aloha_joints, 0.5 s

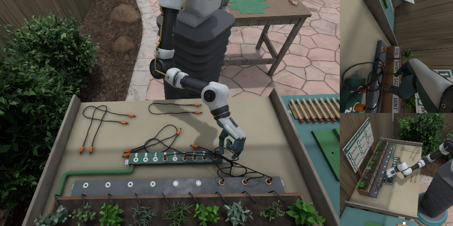R joints 1 26 102 -7 -50 -11, 500 -454 135, 27 -63 -73, 96 24 16, 15, tips 15 26 124, 15 68 125, 6 43 74, -10 40 66, -22 39 59. Torso joints 455. Base. Camera 526 -755 758, -41 38 -83, 73 68 -4
[0.025, 0.459, 1.780, -0.130, -0.878, -0.188, 0.16, 0.015, 0.026, 0.124, 0.015, 0.068, 0.125, 0.006, 0.043, 0.074, -0.010, 0.040, 0.066, -0.022, 0.039, 0.059, 0.455, 0.000, 0.000, 0.000]

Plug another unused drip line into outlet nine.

[0.025, 0.455, 1.782, -0.134, -0.879, -0.189, 0.16, 0.015, 0.025, 0.125, 0.015, 0.069, 0.125, 0.006, 0.043, 0.074, -0.010, 0.040, 0.065, -0.021, 0.038, 0.059, 0.455, -0.069, -0.070, -0.047]
